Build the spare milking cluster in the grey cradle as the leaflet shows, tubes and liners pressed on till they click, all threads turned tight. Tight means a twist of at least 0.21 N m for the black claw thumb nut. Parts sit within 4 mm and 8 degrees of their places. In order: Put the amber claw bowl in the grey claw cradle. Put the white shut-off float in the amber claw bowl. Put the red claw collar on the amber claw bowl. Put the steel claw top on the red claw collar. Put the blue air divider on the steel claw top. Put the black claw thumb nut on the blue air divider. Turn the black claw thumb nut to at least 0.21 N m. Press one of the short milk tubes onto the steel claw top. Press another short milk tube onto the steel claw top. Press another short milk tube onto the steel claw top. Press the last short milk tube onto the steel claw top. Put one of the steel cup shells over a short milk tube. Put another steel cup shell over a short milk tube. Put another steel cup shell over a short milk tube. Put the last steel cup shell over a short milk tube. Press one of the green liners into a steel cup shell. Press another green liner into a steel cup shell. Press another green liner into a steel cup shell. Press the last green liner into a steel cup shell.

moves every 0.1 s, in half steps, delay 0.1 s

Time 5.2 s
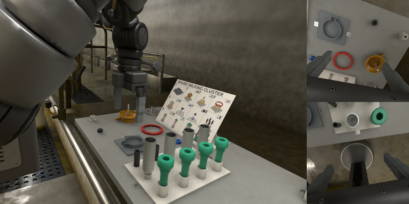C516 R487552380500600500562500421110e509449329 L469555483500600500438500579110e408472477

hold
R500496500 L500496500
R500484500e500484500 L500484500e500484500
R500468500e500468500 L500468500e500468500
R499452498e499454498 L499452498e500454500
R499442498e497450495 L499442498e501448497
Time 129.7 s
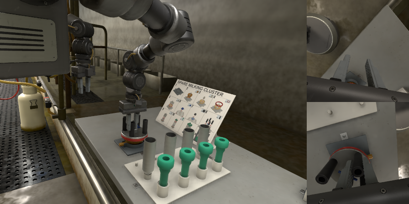C516 R486593442500600501416500446022e518492401 L420566482500600500546500589035e367469487

R500502500
hold
R500496500
R500476500
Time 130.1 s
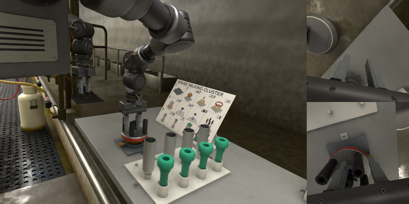C516 R486593442500600501416500446054e518492401 L421566482500600500546500589035e367469487

R502454499
R511428498500504500500
R527414494498510501500
R560428490498516501500
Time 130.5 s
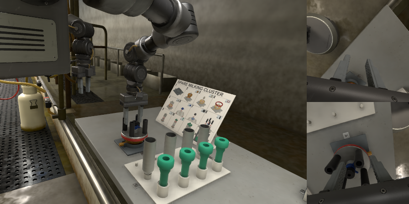C516 R488580442500600501414500448054e522483400 L420566482500600500546500589035e367469487

R589456487500518500500
R609482484500520500500
R614492485500520500500
R615496483498522501500e552488455
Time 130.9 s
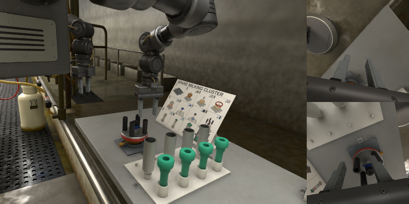C516 R504574439500600501409500459054e531479394 L421566482500600500546500589035e367469487

R611496483500520500500e546486456
R612494482500520500500
R612494485500520500500
R615498483500520500500
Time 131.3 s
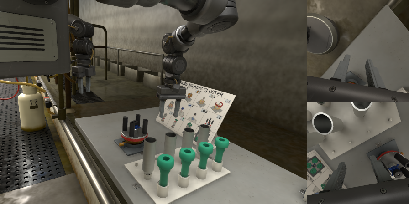C516 R526573436499600500404500472054e541477384 L420566482500600500546500589035e367468487

R613498484499520498500
R613496484499520498500
R609498484500520500500
R594512487500520500500
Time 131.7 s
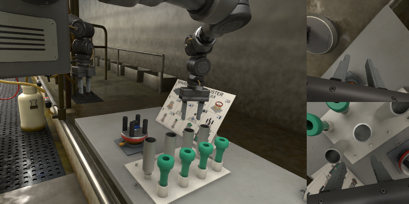C516 R552573432499600500401499487054e546477378 L421566482500600500546500589035e367469487

R575528487500516500500
R543546493499510498500
R518556498
R501560502
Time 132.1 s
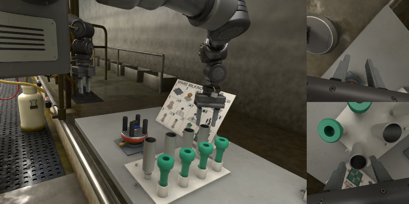C516 R562581431499600499400499495054e545483379 L421566482500600500546500589035e367469487

R498554501502500499500
R499536498
hold
hold
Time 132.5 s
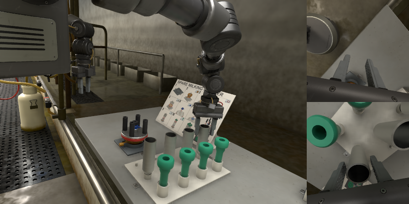C516 R562588431500600500400500495054e543488380 L421566482500600500546500589035e367469487

hold
R498498501
hold
hold
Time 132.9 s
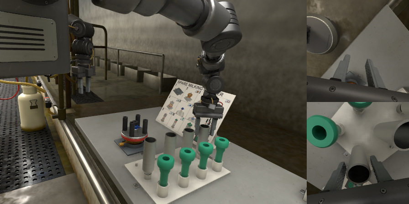C516 R562588431500600500400500495054e543488380 L421566482500600500546500589035e367469487

hold
R498498501
hold
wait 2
R500500500500500500478
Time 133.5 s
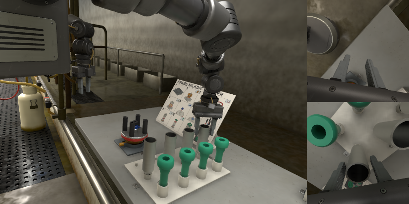C516 R562588431500600500400500495054e543488380 L421566482500600500546500589035e367469487

hold
hold
hold
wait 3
R501498497
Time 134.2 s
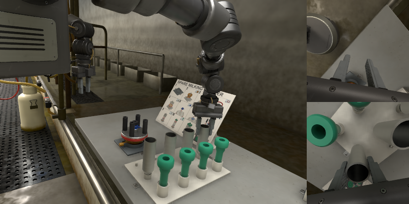C516 R562588431500600500400500495041e543488380 L421566482500600500546500589035e367469487

R501492497
R500466500
R497438502
R478414510
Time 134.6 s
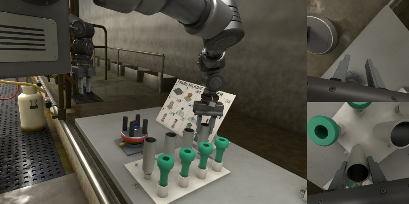C516 R562584431500600500400500495041e544487379 L421566482500600500546500589035e367469487

R455408519
R431416533
R415432541
R405444545
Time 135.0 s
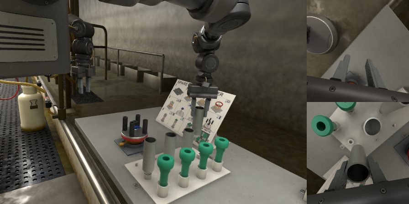C516 R552568435500600500400500495041e545476379 L421566482500600500546500589035e367469487

R405448548
R400454548e452462548
R399460546e445460552
R399468546
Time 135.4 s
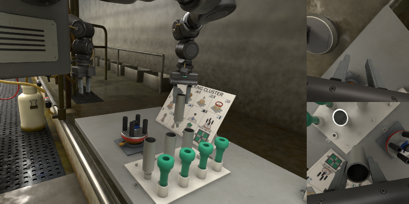C516 R533558445500600500400500495041e539469387 L421566482500600500546500589035e367469487

R396474549
R397484550e429482553
R395486551e421482554
R395490551
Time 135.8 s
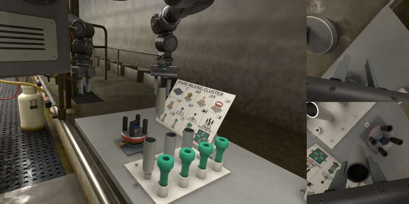C516 R513554455500600500400500495041e527465397 L421566482500600500546500589035e367469487

R396494549
R408496543
R428498532
R460498519
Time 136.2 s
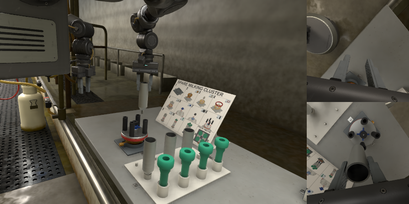C516 R492553465500600500400500495041e507465408 L420566482500600500546500589035e367469487

hold
hold
hold
hold
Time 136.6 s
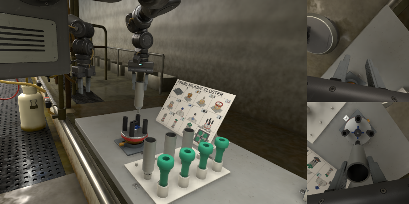C516 R490553466500600500400500495041e505465409 L421566482500600500546500589035e367469487

hold
R499500498
hold
hold
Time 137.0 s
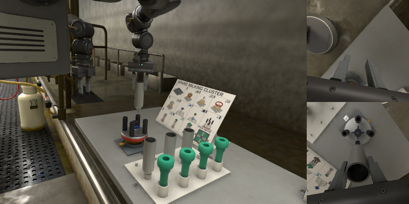C516 R490553466500600500400500495041e505465409 L420566482500600500546500589035e367469487

hold
R502506499
R500516500
R500524500
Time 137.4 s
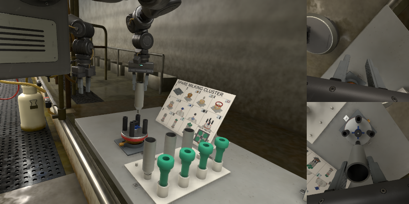C516 R491554465500600500400500495041e505465409 L421566482500600500546500589035e367469487

R500528500
R500530500
R500530500
R500518500
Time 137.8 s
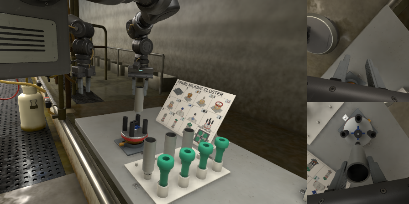C516 R490560466500600500400500495041e505469409 L421566482500600500546500589035e367469487

hold
R501504497
hold
hold
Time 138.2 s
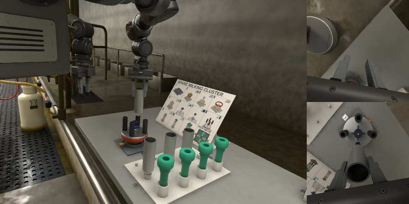C516 R490561466500600500400500495041e504471410 L420566482500600500546500589035e367469487

R502504499498500501513
R502502499
hold
R499492498
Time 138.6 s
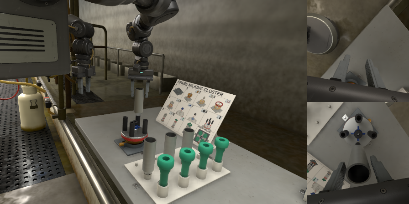C516 R491562466499600500400499495054e504471410 L421566482500600500546500589035e367469487

R499474498
R501450497
R506426487500504500500
R514414470500506500500e539424475
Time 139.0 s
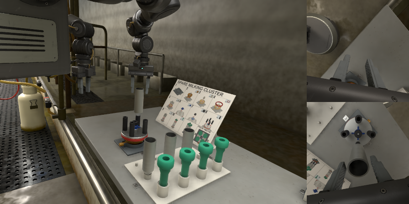C516 R491555465500600500400500495054e505468409 L421566482500600500546500589035e367469487

R529436438500508500500e572430456
R544472410500508500500
R553504394498510501500
R560516394498510501500
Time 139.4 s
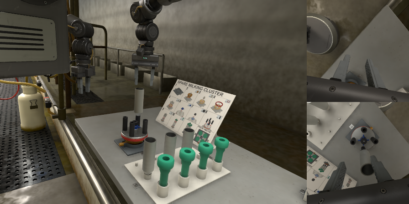C516 R496545452500600500400500500054e518456401 L420566482500600500546500589035e367469487

R567528402498510501500
R571534411500510500500
R577542424500510500500
R585550436500510500500
